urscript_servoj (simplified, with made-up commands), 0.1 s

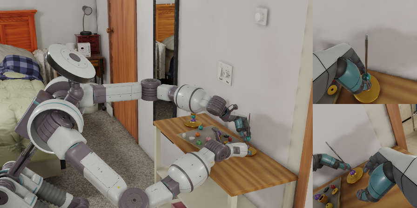R joints 87 38 -41 89 68 -43 61, 941 -106 900, 14 85 -50, 99 -16 -1, 59, tips 22 19 153, 30 98 155, 6 98 154. L joints 124 19 -88 70 45 -74 116, 1041 17 910, 38 -33 -87, -66 -75 0, 12, tips 22 -34 153, 23 -79 155, 9 -55 85. Torso joints 288. Base. Camera 370 -1829 1787, 10 93 -34, 99 -10 0
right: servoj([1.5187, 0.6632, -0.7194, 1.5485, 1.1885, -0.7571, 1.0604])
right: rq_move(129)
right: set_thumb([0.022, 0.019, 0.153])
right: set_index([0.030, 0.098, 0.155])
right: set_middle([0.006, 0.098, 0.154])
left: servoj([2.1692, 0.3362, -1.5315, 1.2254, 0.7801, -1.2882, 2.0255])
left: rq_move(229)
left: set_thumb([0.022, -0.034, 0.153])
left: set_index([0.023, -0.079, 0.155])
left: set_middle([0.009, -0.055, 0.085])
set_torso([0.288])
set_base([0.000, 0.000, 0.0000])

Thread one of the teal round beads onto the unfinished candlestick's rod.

right: servoj([1.5173, 0.6631, -0.7196, 1.5478, 1.1893, -0.7558, 1.0591])
right: set_index([0.030, 0.097, 0.155])
right: set_middle([0.006, 0.098, 0.155])
left: servoj([2.1444, 0.3360, -1.5341, 1.2237, 0.7593, -1.2728, 2.0372])
left: rq_move(255)
left: set_thumb([0.023, -0.039, 0.152])
left: set_index([0.023, -0.075, 0.154])
left: set_middle([0.009, -0.055, 0.084])
set_base([0.000, 0.000, 0.0001])
